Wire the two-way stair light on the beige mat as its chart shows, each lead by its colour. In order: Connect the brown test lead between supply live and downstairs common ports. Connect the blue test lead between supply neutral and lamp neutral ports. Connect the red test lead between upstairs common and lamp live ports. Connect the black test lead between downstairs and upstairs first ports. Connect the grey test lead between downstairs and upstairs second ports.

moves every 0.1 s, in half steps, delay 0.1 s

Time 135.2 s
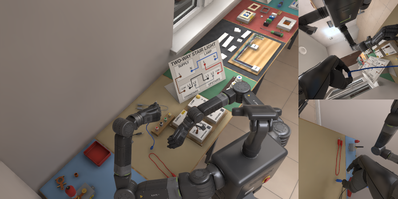C551 R520820427433573512482500402016t515525624i515568626m507543574r490540566l479539560e623777481 L499740431514534593401500514000t514463624i516441626m507455562r490457556l478458551e467779344

hold
hold
hold
hold
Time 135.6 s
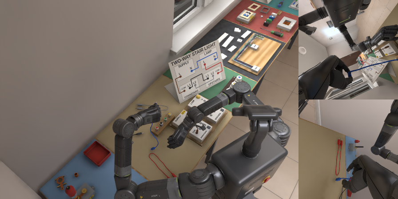C551 R520820428433573512482500402016t515525624i515568626m507543574r490540566l479539560e623777481 L499741431514534593401500514000t514463624i516441626m507455562r490457556l478458551e467780343

hold
R502500499 L502498499
hold
hold
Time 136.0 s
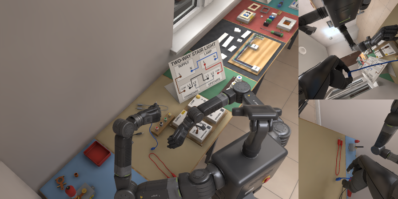C551 R520820428433573512482500402016t515525624i515568626m507543574r490540566l479539560e623777481 L499741431514534593401500514000t514463624i516441626m507455562r490457556l478458551e467780343

L502496499
hold
hold
hold
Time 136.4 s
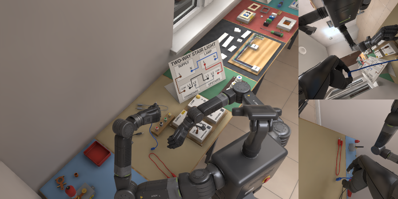C551 R520820427433573512482500402016t515525624i515568626m507543574r490540566l479539560e623777481 L499741431514534593401500514000t514463624i516441626m507455562r490457556l478458551e467780343

hold
hold
hold
hold
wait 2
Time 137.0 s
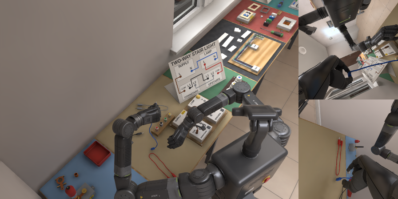C551 R520820427433573512482500402016t515525624i515568626m507543574r490540566l479539560e623777481 L499741431514534593401500514000t514463624i516441626m507455562r490457556l478458551e467780343

hold
hold
hold
hold
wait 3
